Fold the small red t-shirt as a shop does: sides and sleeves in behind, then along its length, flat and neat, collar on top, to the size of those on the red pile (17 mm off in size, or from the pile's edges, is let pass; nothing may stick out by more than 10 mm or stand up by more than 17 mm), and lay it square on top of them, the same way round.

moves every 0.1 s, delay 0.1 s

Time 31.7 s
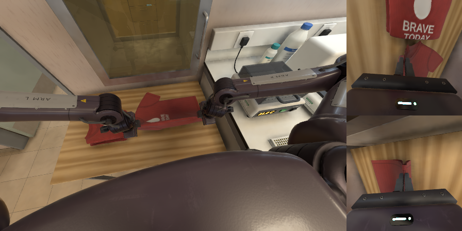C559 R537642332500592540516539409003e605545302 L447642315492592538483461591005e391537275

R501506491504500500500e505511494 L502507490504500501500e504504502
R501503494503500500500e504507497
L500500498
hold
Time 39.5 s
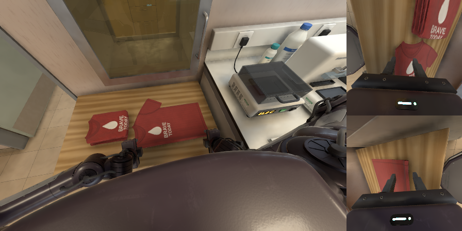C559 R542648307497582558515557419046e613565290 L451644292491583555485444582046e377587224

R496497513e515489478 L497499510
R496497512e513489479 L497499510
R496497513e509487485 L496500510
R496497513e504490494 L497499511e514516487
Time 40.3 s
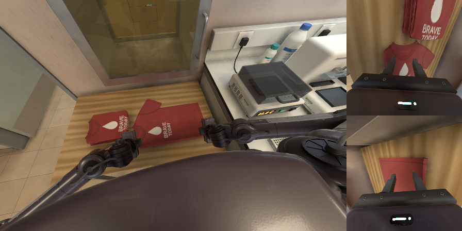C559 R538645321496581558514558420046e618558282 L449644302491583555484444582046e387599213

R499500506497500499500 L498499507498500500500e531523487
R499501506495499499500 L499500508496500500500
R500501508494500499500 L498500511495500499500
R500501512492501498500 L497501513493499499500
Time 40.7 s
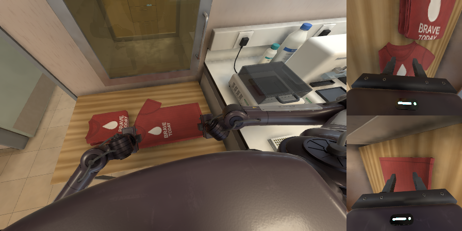C559 R537646325497584554516554417046e615560288 L448644306491586551485448584046e401610207

R500501514491500497500 L497501515491499499500
R499500510493500498500 L498500511494500499500
hold
L499499499500500500500
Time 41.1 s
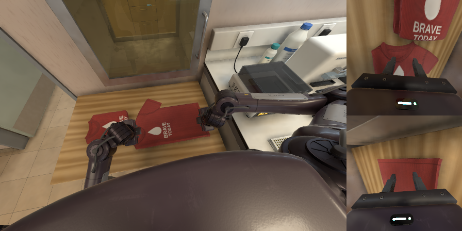C559 R536646330499590545516544412046e610562294 L447645311493591542483458589046e431622207

hold
hold
R500500500
L500499500
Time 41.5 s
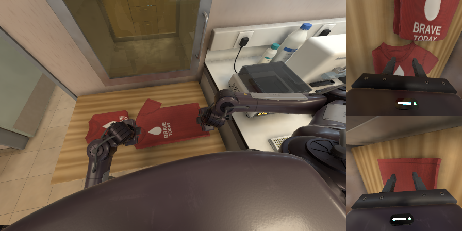C559 R537646330499589545516544412046e610562295 L447645311493591542483458589046e432622208

hold
R500499499
hold
hold
hold
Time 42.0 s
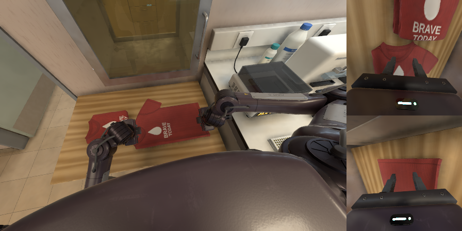C559 R537646330499589545516544412046e610562295 L447645312493590542483457589046e432622208

Le496499499
Le490498496
Le487497495
Le486497496
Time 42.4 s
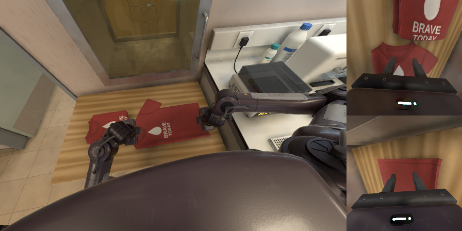C559 R537646330499590545516544412046e610562295 L447645312493591542483458589046e429621207

Le486497498
Le487497500
Le488497502
Le488498503
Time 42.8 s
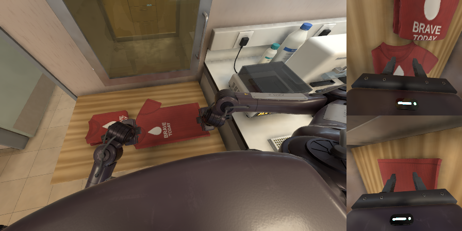C559 R537646330499589545516544412046e610562295 L447645312493591542484458589046e423620206

Le489498505
Le490498506
Le490498508
Le490499509
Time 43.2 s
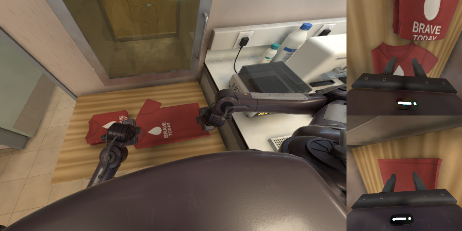C559 R537646330499589545516544412046e610562295 L447645312493591542484457589046e419619207

Le491499511
Le492499512
Le492499514
Le492499516
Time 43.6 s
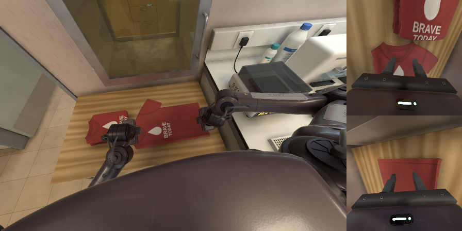C559 R537646330499589545516544412046e610562295 L447645312493590542484457589046e414618213

Le492498517
Le492498518
Le492497519
Le491496521
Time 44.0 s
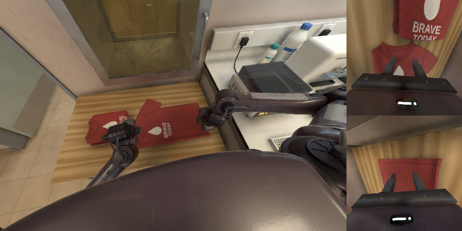C559 R537646330499589545516544412046e610562295 L447645312493590542484457589046e411617218

Le492495520
hold
hold
hold
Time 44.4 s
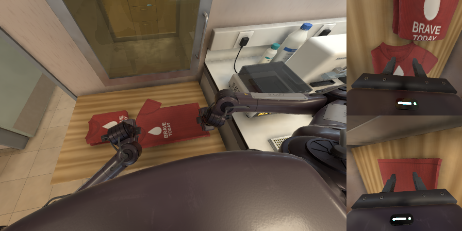C559 R537646330499589545516544412046e610562295 L447645311493590542483457589046e408616225

hold
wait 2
L500498501501500500500
L500495505502500501500
L501492510504500502500
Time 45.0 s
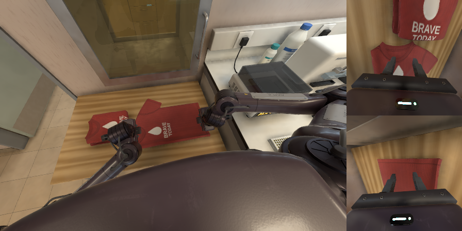C559 R537646330499589545516544412046e610562295 L447644312493590543484457589046e408616226

L501489515506500503500e497498510
L503487519507500503500e497497510
L505483522509500503500e496496513
L508479525511501503500e496495515
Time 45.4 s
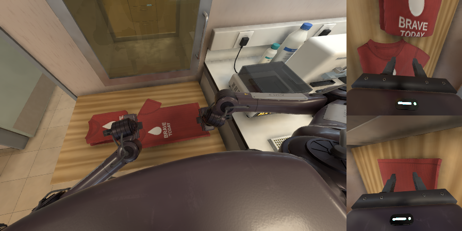C559 R537646330499589545516544412046e610562295 L448639320488585551486448584046e406614230

L511476528513501503500e495494516
L515474530514502502500e495493517
L519473530515504501500e495492518
L524472528515505500500e494490518
